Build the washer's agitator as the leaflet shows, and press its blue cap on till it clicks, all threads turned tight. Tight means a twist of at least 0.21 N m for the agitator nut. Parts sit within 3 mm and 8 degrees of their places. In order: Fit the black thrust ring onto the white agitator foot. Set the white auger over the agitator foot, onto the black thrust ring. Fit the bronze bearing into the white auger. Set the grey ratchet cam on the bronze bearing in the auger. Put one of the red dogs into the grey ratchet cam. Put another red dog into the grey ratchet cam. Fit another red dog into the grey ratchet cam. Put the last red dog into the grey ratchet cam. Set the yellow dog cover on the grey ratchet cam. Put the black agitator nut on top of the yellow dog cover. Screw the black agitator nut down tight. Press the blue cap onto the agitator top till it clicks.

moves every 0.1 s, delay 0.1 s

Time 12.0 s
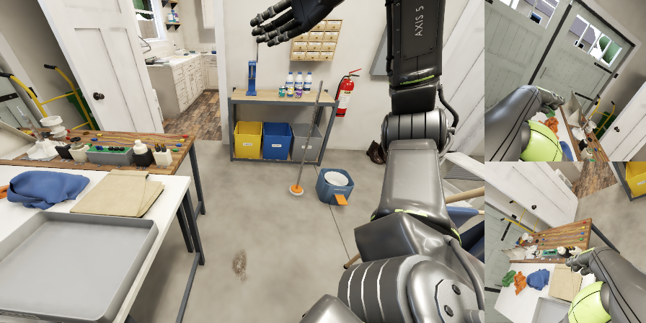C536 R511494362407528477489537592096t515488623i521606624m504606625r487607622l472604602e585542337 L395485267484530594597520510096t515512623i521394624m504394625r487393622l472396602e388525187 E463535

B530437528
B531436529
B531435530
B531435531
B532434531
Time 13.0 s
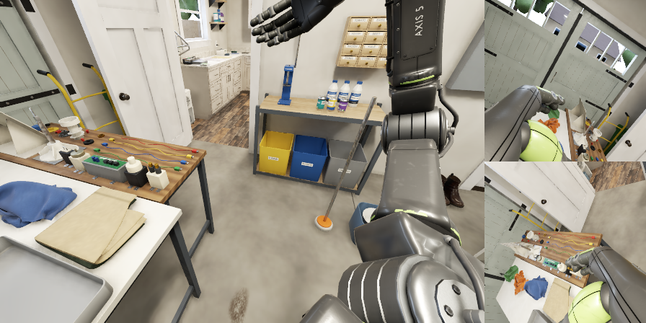C536 R511494362407527477488537592096t515488623i521606624m504606625r487607622l472604602e584542333 L395485267483531594597520510096t515512623i521394624m504394625r487393622l472396602e385525184 E463535

B527443526
B525446524
B524449523
B522453522
B520458520
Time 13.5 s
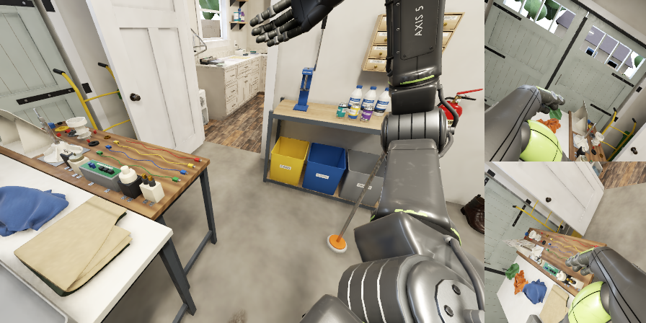C536 R511494362407527477488537592096t515488623i521606624m504606625r487607622l472604602e584542333 L395485267483531594597520510096t515512623i521394624m504394625r487393622l472396602e385525184 E463535

B517462517
B515467515
B513472513
B511477510
B508482508
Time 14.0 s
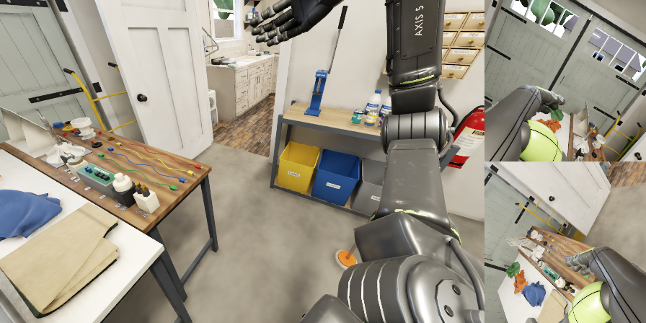C536 R511494362407527477488537592096t515488623i521606624m504606625r487607622l472604602e584542332 L395485267483531594597520510096t515512623i521394624m504394625r487393622l472396602e385525183 E463535

B505488506
B502494503
B501497501
B502496502
B504490504
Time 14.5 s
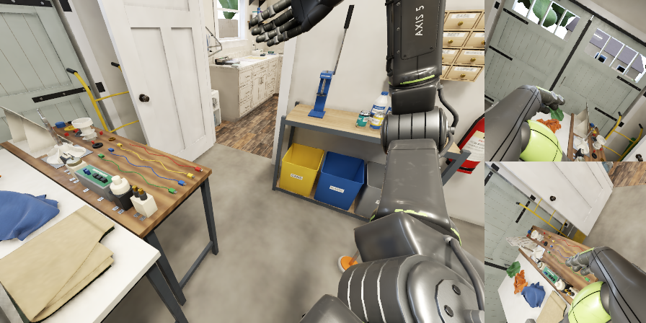C536 R511494362407527477488537592096t515488623i521606624m504606625r487607622l472604602e584542333 L395485267483531594597520510096t515512623i521394624m504394625r487393622l472396602e386525184 E463535

B507484507
B510478509
B512474512
B514469514
B516464516
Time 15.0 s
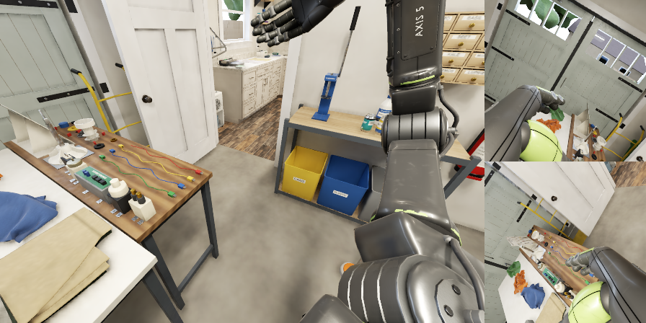C536 R512494362407528477489537592096t515488623i521606624m504606625r487607622l472604602e585542333 L396485267484531594597520510096t515512623i521394624m504394625r487393622l472396602e386525185 E463535

B518460517
B519456519
B521452521
B523448523
B525445525
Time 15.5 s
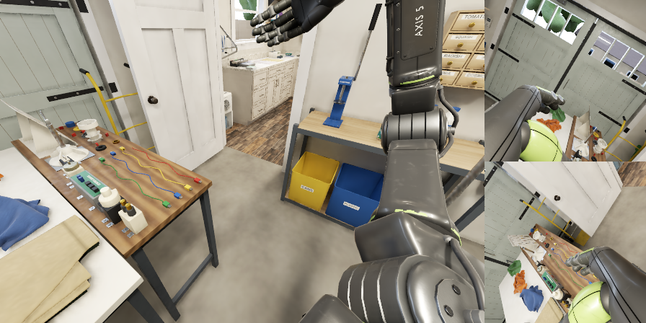C536 R511494362407528477489537592096t515488623i521606624m504606625r487607622l472604602e585542334 L395485267484530594597520510096t515512623i521394624m504394625r487393622l472396602e386525185 E463535

B527442526
B528440527
B529438527
B529436528
B530435529
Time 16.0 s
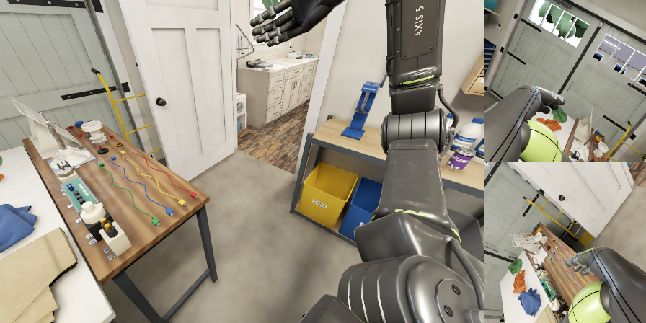C536 R511494362407528477488537592096t515488623i521606624m504606625r487607622l472604602e584542333 L395485267484531594597520510096t515512623i521394624m504394625r487393622l472396602e386525185 E463535

B530434530
B530434529
B530434529
B530434529
B530435529
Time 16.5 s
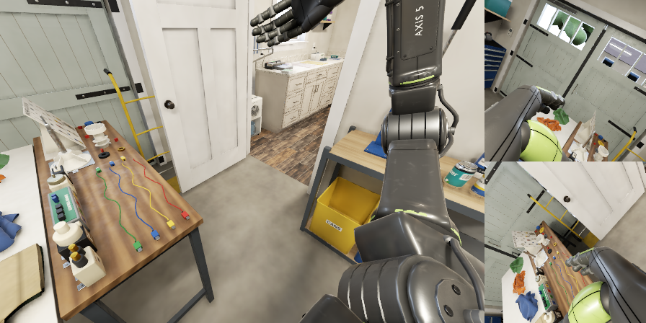C536 R511494362407527477488537592096t515488623i521606624m504606625r487607622l472604602e584542333 L395485267484531594597520510096t515512623i521394624m504394625r487393622l472396602e386525184 E463535

B529437528
B528439527
B527441526
B526444525
B524447524
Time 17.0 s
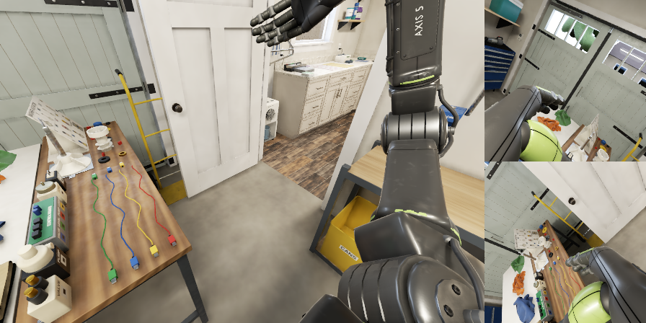C536 R511494362407527477488537592096t515488623i521606624m504606625r487607622l472604602e584542333 L395485267483531594597520510096t515512623i521394624m504394625r487393622l472396602e385525184 E463535

B522450522
B521453521
B519457519
B517462517
B514467514
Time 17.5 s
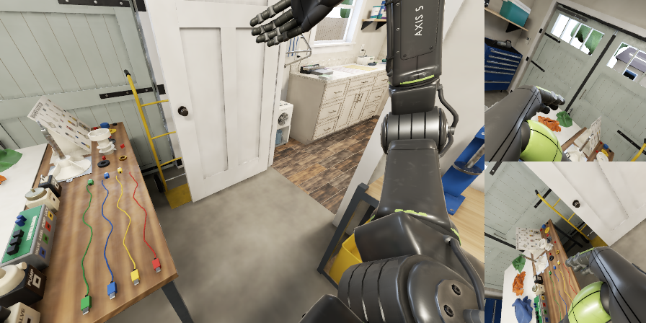C536 R511494362407527477488537592096t515488623i521606624m504606625r487607622l472604602e584542333 L395485267483531594597520510096t515512623i521394624m504394625r487393622l472396602e385525184 E463535

B512472512
B510476511
B508481509
B506487506
B504493503
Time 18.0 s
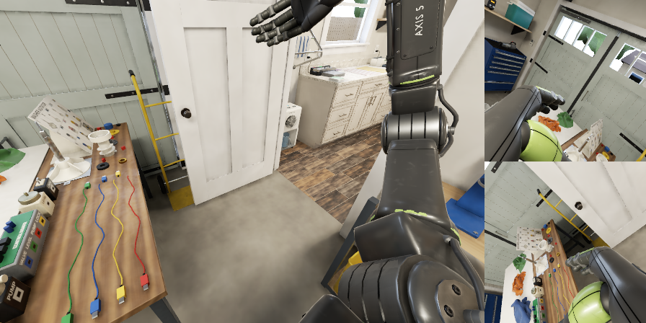C536 R511494362407528477488537592096t515488623i521606624m504606625r487607622l472604602e584542333 L395485267483531594597520511096t515512623i521394624m504394625r487393622l472396602e386525184 E463535

hold
hold
hold
hold
hold
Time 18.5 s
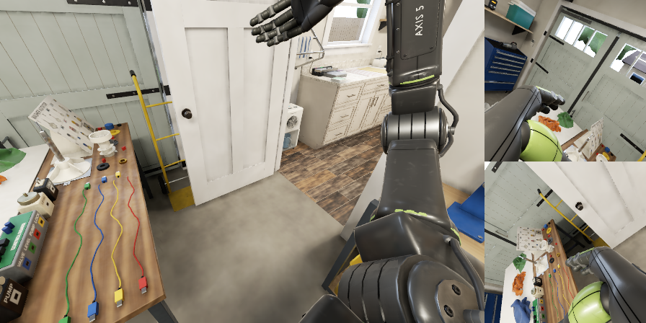C536 R511494362407528477488537592096t515488623i521606624m504606625r487607622l472604602e585542333 L395485267484530594597520511096t515512623i521394624m504394625r487393622l472396602e386525184 E463535

hold
hold
hold
hold
hold
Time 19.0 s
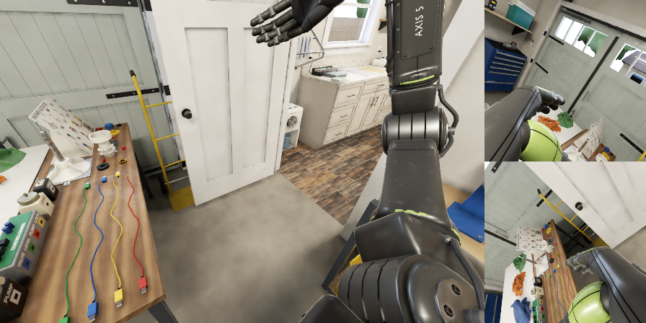C536 R511494362407527477488537592096t515488623i521606624m504606625r487607622l472604602e584542333 L395485267484531594597520510096t515512623i521394624m504394625r487393622l472396602e386525184 E463535

B500497504
B501492510
B501487516
B502483521
B502478527
